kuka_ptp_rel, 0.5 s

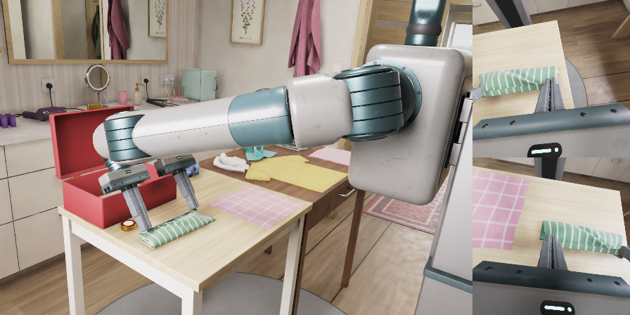R joints 77 -14 -110 22 -58 101 -145, 594 69 43, -58 1 -82, 1 100 1, 2. L joints 74 26 -92 57 101 -105 32, 597 259 43, -58 1 -82, 1 100 0, 2. Torso joints 735. Base. Camera -111 859 534, 55 -78 -30, -80 -59 7

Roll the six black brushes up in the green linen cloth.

R: PTP_REL {A1 -2.38, A2 -5.49, A3 1.34, A4 -13.45, A5 -3.43, A6 4.45, A7 -6.95}
R: GRIP(0.0)
L: PTP_REL {A1 -0.15, A2 -1.67, A3 -0.07, A4 -4.02, A5 -0.13, A6 -0.62, A7 -2.30}
L: GRIP(0.0)
